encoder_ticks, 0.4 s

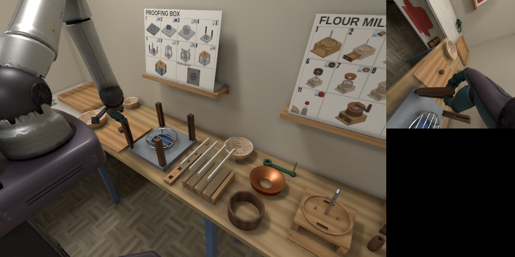R joints -34 56 -6 122 -34 -44 -30, 407 259 194, 43 -1 -90, 2 100 0, 18, tips 15 30 124, 24 62 125, 7 63 125, -10 42 56, -22 41 51. Torso joints 964. Base. Camera -16 -493 702, 63 51 -59, 59 -80 -6
1658,2682,1979,3432,1658,1547,1705,18,15,30,124,24,62,125,7,63,125,-10,42,56,-22,41,51,964,0,0,2048

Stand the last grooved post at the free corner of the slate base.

1656,2703,1979,3424,1666,1536,1698,3,18,58,113,22,49,121,6,50,119,-11,42,56,-21,41,51,964,0,0,2048
